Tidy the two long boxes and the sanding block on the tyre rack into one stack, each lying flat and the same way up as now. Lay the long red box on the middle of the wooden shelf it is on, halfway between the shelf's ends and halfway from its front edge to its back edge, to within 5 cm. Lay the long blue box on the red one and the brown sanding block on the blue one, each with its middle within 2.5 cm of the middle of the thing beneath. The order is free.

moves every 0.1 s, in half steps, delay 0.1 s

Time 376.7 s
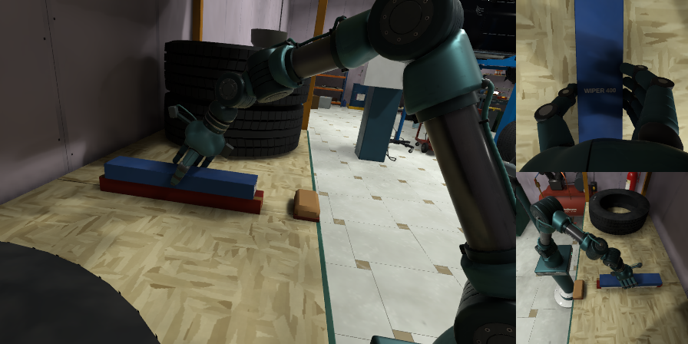C520 R460569425450586512512493599069t500453645i535534646m512540647r488539647l465538647

R502496501t500491500i500516500m500510500r500510500l500512500
R506484500t500488500i500518500m500512500r500513500l500514500
R513466499i500514500m500510500r500511500l500512500
R523442496t500495500
R539428494500504500500
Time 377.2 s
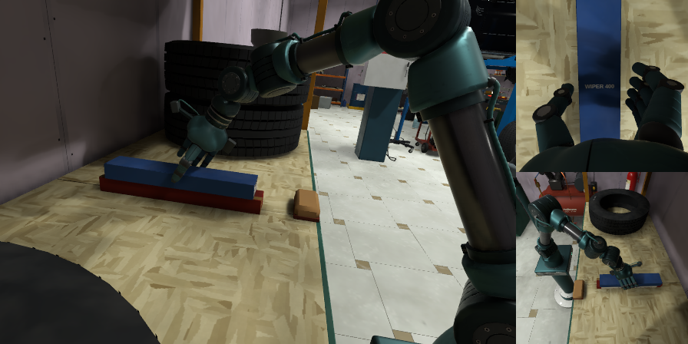C520 R462564425450586512512493599091t500443645i535553647m512552647r488552647l465552647

R565436489500514500500t500501500
R584456484498528499500
R588478483498542499500
R584492484499550497500
R578502484497554497500
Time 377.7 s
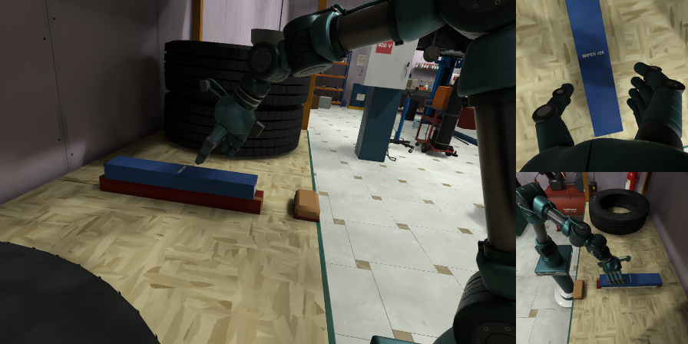C520 R480553422454586522535494594092t500443645i535554647m512554647r488554647l465554647

R575506485497554497500
R575510485497556497500
R575510485499556497500
R572510486499554497500
R572510488499554497500
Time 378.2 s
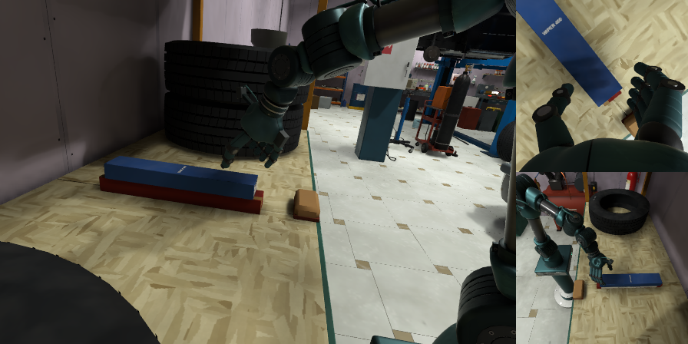C520 R501554419471587539574495567092t500443645i535554647m512554647r488554647l465554647

R572510488497556497500
R572510486497556497500
R574512486497556497500
R573514490497554497500
R574518493497554497500
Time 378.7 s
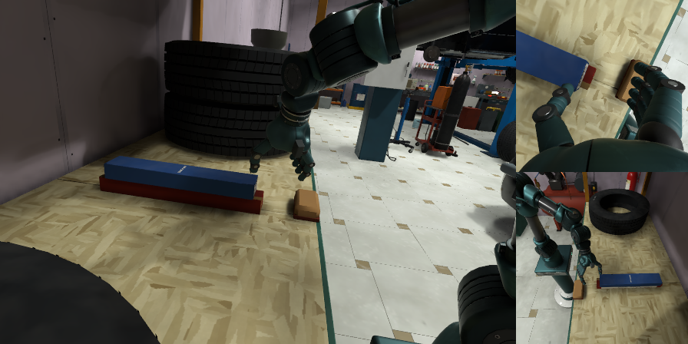C520 R520557416493589546597495523092t500443645i535554647m512554647r488554647l465554647

R575524495499552497500
R580538499499544497500
R572546507499532497500
R547546512
R521536513
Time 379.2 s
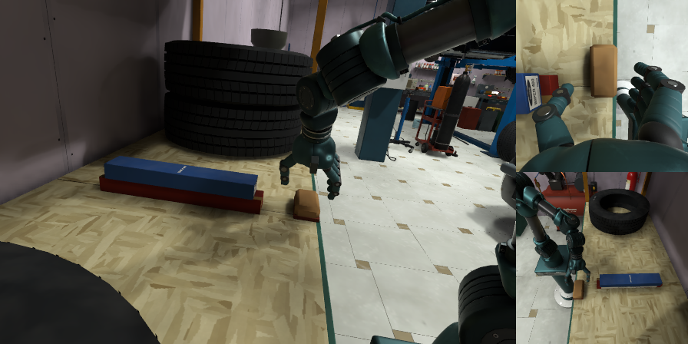C520 R540566416511589544599494486092t500443645i535554647m512554647r488554647l465554647

R506520507
R501506503500500500500
hold
hold
R501516509t500501500i500499500
R502532516t500505500i500496500m500498500r500497500l500497500
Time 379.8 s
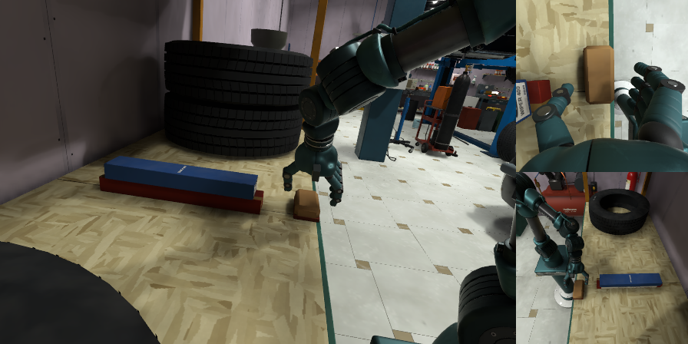C520 R541569417512589544599494486092t500443645i535554647m512554647r488554647l465554647

R503538519t500508500i500492500m500494500r500493500l500493500
R503534519t500511500i500490500m500491500r500490500l500490500
R502528516t500510500i500489500m500490500r500489500l500489500
R502524512i500488500m500489500r500489500l500488500
Rt500506500i500488500m500489500r500489500l500488500
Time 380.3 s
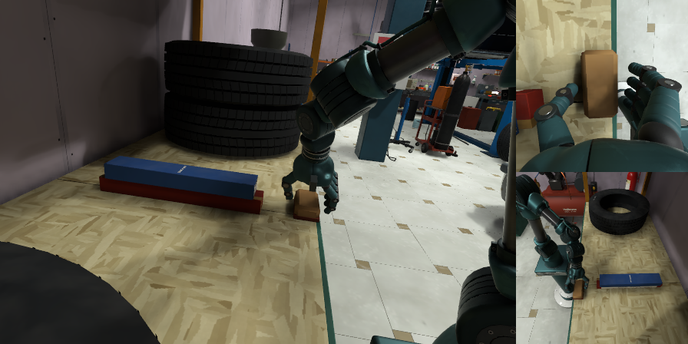C520 R542578422512589544599494486075t500452645i535544646m512546647r488545647l465545647

R499504502t500506500i500495500m500490500r500495500l500495500
Rt500507500i500495500m500495500r500495500l500495500
Rt500508500m500496500r500496500
R500500500t500501499i500499500m500498499r500499499l500499499
Rt500504499i500499500m500496499r500498499l500498499
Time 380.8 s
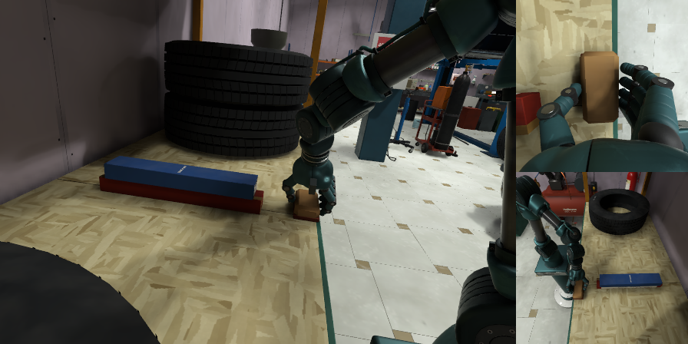C520 R542579422512589544599494486059t500458645i535534647m512535647r488535647l465535647

Rt500508498i500498499m500495498r500497499l500496499
Rt500510499i500497500r500496500
Rt500511499i500496500m500494500r500495500l500494500
Rm500493500r500494500
Rt500511499m500492500
R500490500m500492499
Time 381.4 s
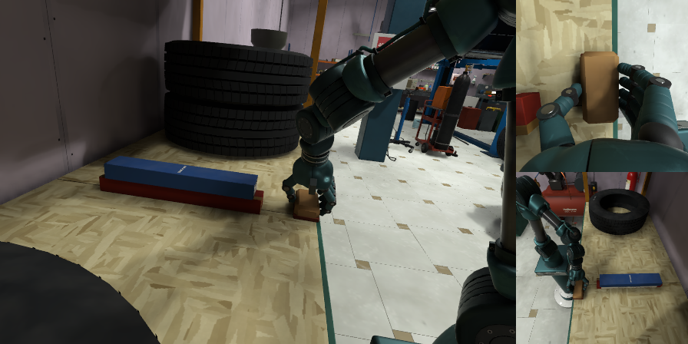C520 R542579422512589544599494486058t500458644i535530646m512535647r488534647l465534647

R500474500
R497450501
R491428501500498500500
R474416500500490500500
R450418502500478500500
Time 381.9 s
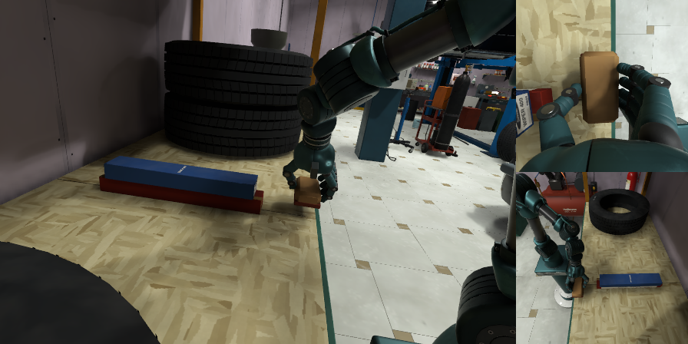C520 R540568422511589544599494487057t500458644i535529646m512534647r488534647l465534647

R428432502500464500500
R421452503500454500500
R421468505500448500500
R419478504500444500500
R419484504500446500500
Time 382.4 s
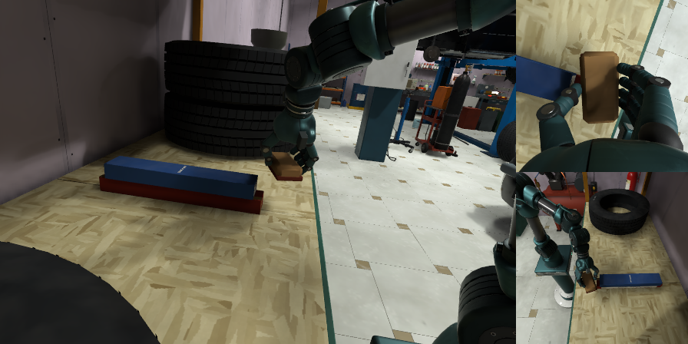C520 R521554423495589545597493524057t500458644i535529646m512534647r488534647l465534647

R417488504499446502500
R419488504499446502500
R419486504501446503500
R416488505499444502500
R416488505499446502500
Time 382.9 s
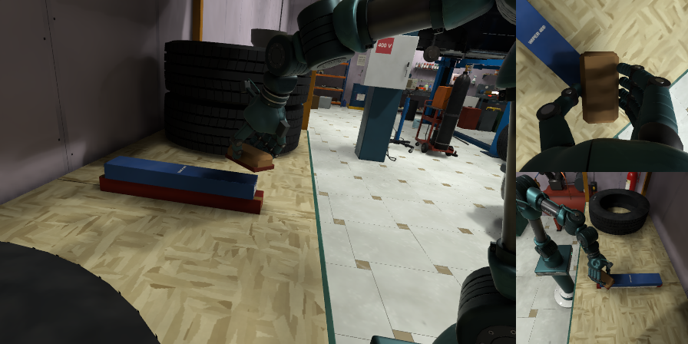C520 R500550423475589537574493566057t500458644i535529646m512534647r488534647l465534647

R417488508499446502500
R418486506499446502500
R413490506499446502500
R410492505499446502500
R407502506499452502500
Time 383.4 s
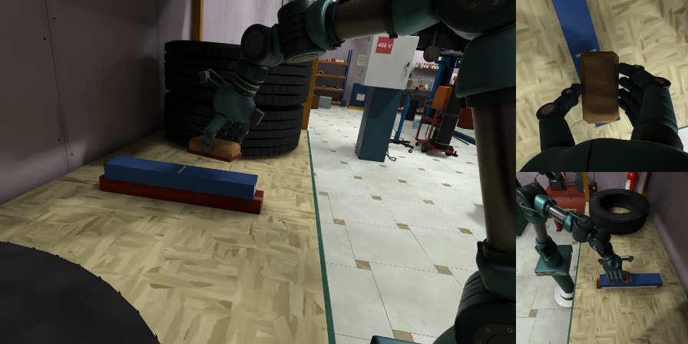C520 R477547424460589521535494593057t500458644i535529646m512534647r488534647l465534647

R409518507499464502500
R427532505500480500500
R456538502
R485530500499498502500
hold
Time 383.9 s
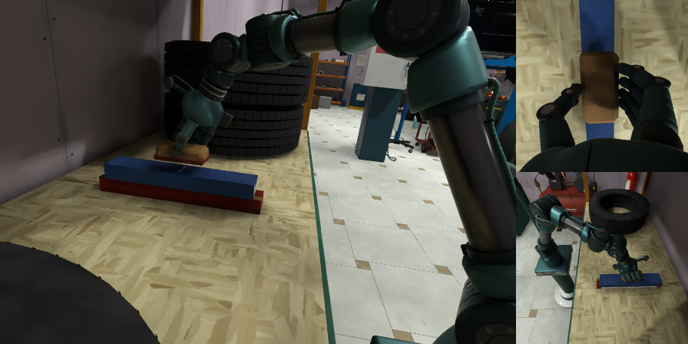C520 R460553425457590511513494599057t500458644i535529646m512534647r488534647l465534647

R502504501
hold
hold
R501510498
R501522498
R503526499
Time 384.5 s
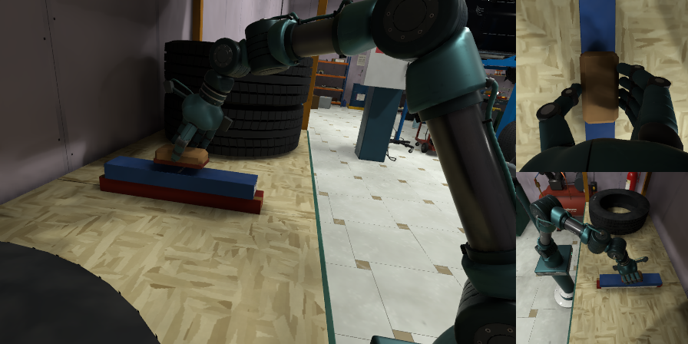C520 R460555425456589511513494599057t500458644i535529646m512534647r488534647l465534647

R503522499
R500512500
hold
hold
R500502500t500505500m500496500r500497500l500497500
R500500500t500501500m500500501r500500501l500499500
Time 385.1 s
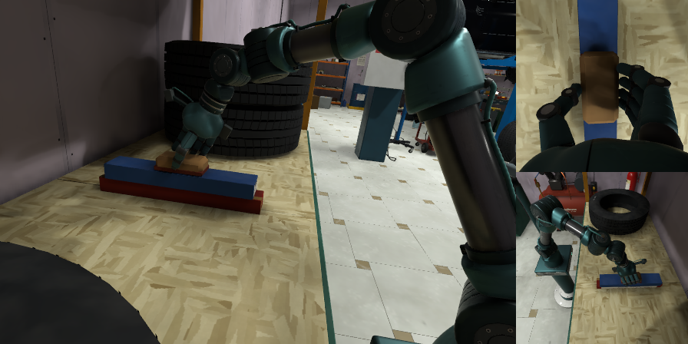C520 R460559425456589511513494599059t500458645i535529646m512535647r488534647l465535647

Rt500499500i500501500m500501500r500501500l500501500
Rl500501500
Rt500499500i500502500m500501499r500501499l500501500
R500500500t500499500i500503500m500501500r500502500l500502500
R504490500t500495500i500507500m500505500r500505500l500505500
R509476499t500490500i500515500m500510500r500510500l500510500
R516456498t500489500i500518501m500512500r500512500l500512500
R523438496t500488499i500517500m500513499r500513499l500513499
R538422491498500499500t500488500i500514500m500512500r500512500l500512500
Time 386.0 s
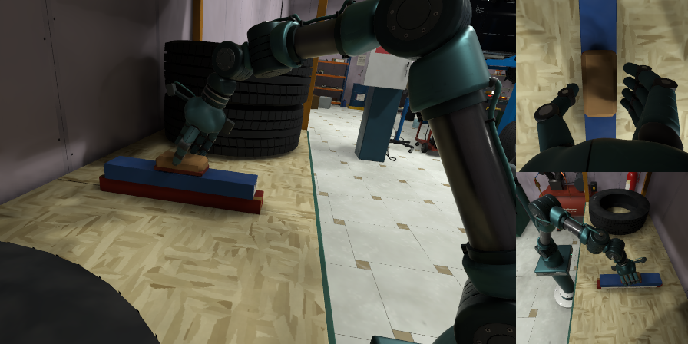C520 R462555425456589511513494599075t500450645i535542647m512544647r488544647l465544647

R549416485t500487500i500512500m500512500r500512500l500512500
R562424475496498500500t500488500i500511500m500511500r500511500l500511500
R572436466494496500500
R578450462492496499500t500496499
R576460459t500499500
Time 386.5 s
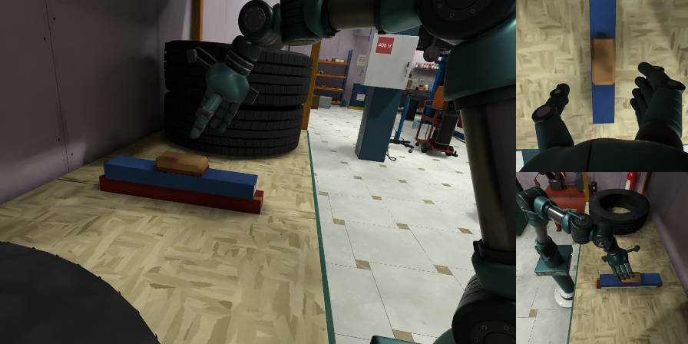C520 R475535420456589508512497599107t500435645i535561647m512561647r488561647l465561647

R561472466496498499500t500501500
R542482476
R520494488
R508496497498500499500
hold
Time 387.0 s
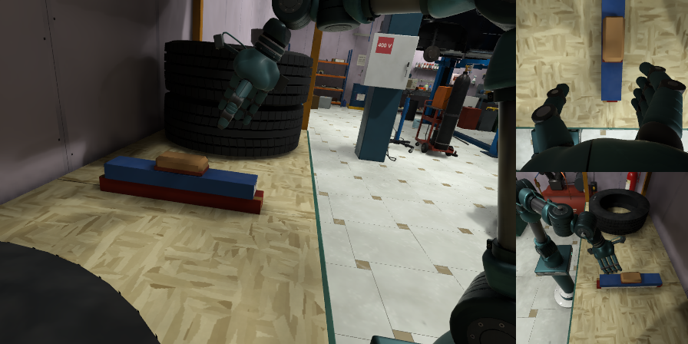C520 R489528412456590505511499599108t500436644i535562647m512562647r488562647l465562647

hold
hold
hold
hold
hold
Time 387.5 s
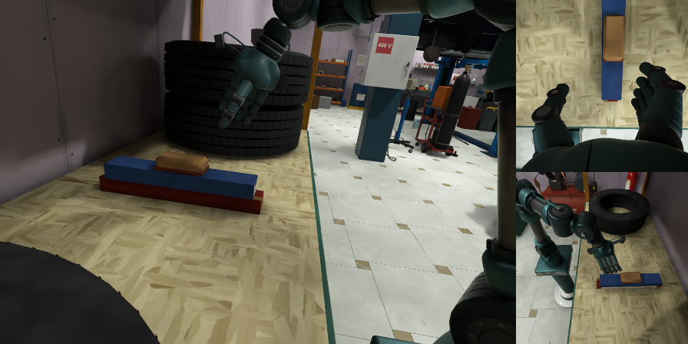C520 R489528412457590505511500599108t500436644i535562647m512562647r488562647l465562647

hold
hold
hold
hold
hold
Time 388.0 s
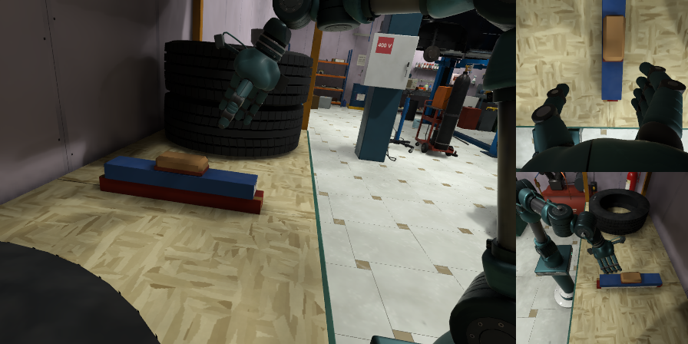C520 R489528412457590505511500599108t500436644i535562647m512562647r488562647l465562647

done
